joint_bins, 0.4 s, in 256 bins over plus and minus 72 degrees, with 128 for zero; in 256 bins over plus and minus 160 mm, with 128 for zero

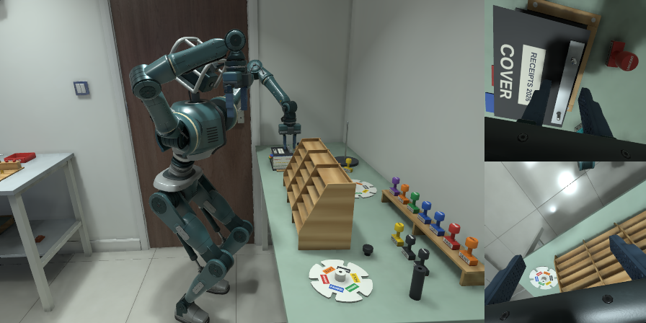R joints -8 136 37 89 -42 108 -154, 357 -323 414, 0 0 -100, 0 100 0, 110. L joints -26 140 8 117 -55 50 142, 391 316 103, 1 0 -100, 93 36 1, 37. Torso joints 291. Base. Camera 724 -1258 594, -34 88 -33, 94 35 -4

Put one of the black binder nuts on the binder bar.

128 128 128 128 128 128 128 255 143 112 127 121 125 152 118 85 128 128 128 128
